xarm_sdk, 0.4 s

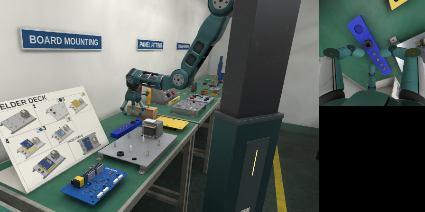R 482 203 874, -1 0 -100, -93 38 1, 39, tips 0 -28 137, 24 14 136, -24 14 137. Base. Camera -623 646 1270, 84 -47 -27, -47 -88 6
arm.set_servo_cartesian([481.9, 202.6, 873.9, 179.5, -0.2, -112.3])
arm.set_gripper_position(227)
arm.move_thumb(0.0, -28.1, 136.7)
arm.move_index(24.2, 14.0, 136.0)
arm.move_middle(-24.3, 14.0, 136.6)
base.move(0.0, 0.0, 0.0)

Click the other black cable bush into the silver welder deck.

arm.set_servo_cartesian([494.6, 196.2, 851.9, 179.9, 0.0, -112.3])
arm.set_gripper_position(229)
arm.move_thumb(0.0, -28.8, 136.7)
arm.move_index(24.5, 13.7, 135.9)
arm.move_middle(-24.7, 13.9, 136.7)
